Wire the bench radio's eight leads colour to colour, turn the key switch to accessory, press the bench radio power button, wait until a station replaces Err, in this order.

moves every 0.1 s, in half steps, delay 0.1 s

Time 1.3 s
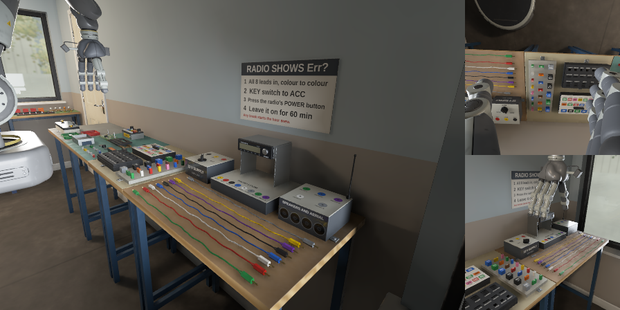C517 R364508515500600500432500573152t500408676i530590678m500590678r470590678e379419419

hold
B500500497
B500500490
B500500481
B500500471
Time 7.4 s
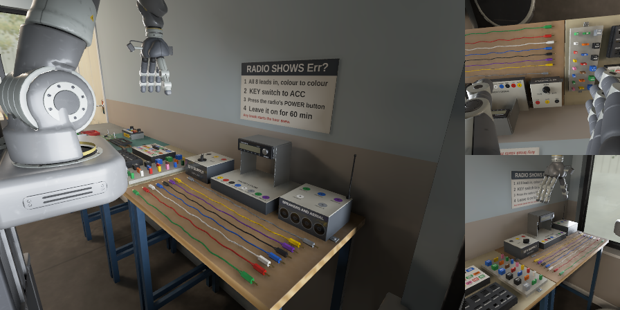C517 R422508502500600500437500577152t500408676i530590678m500590678r470590678e430419405

B500500576
B500500573
B500500570
B500500566
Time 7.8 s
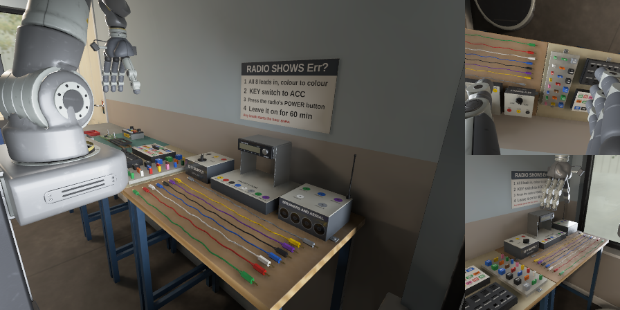C517 R389508502500600500421500561152t500408676i530590678m500590678r470590678e420419410

B500500562
B500500557
B500500551
B500500545
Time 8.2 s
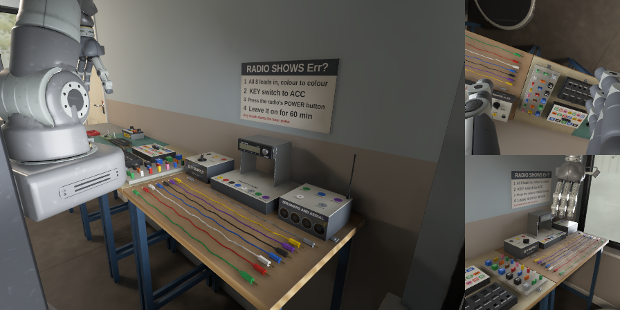C517 R364508497500600500411500546152t500408676i530590678m500590678r470590678e411419412

B500500539
R503500500 B500500533
B500500527
B500500520
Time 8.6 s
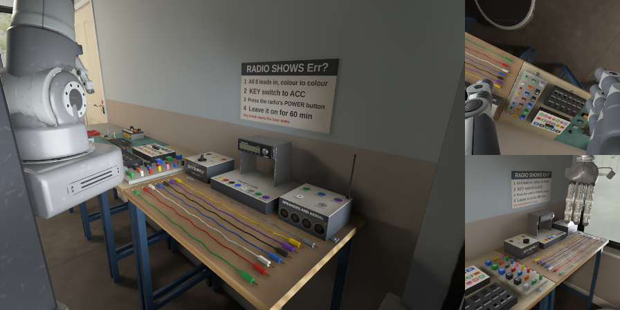C517 R350508492500600500407500536152t500408676i530590678m500590678r470590678e405419412

R501500501 B500500512
B500500505
hold
hold
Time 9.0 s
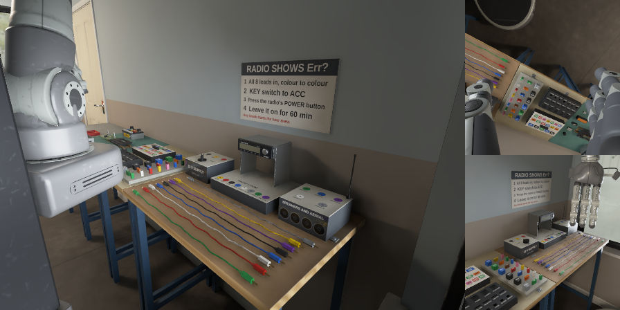C517 R348508490500600500406500534152t500408676i530590678m500590678r470590678e404419412

E495502
E480508
E462516
E456518
hold
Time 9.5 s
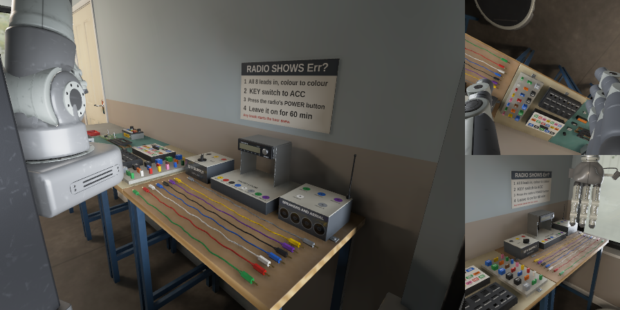C517 R348508490500600500406500534152t500408676i530590678m500590678r470590678e404419412

hold
hold
hold
hold
